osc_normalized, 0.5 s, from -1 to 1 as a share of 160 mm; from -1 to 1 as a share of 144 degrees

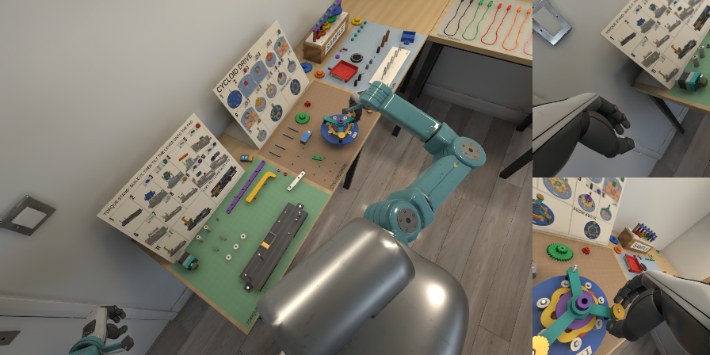R 346 -660 90, -1 0 -100, 56 -83 -1, 30, tips 15 24 124, 24 69 125, 6 69 125. L 571 318 144, -1 0 -100, -95 30 1, 16, tips 15 -31 125, 24 -63 126, 7 -63 126. Base. Camera 156 47 916, 36 -33 -87, -83 -55 -13

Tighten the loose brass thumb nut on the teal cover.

[-0.002, -0.004, 0.006, -0.001, 0.001, 0.376, 0.38, 0.000, 0.000, 0.000, 0.000, 0.000, 0.000, 0.000, 0.000, 0.000, 0.000, 0.000, 0.000, 0.000, 0.000, 0.000, 0.66, 0.000, 0.000, 0.000, 0.000, 0.000, 0.000, 0.000, 0.000, 0.000, 0.000, 0.000, 0.000]
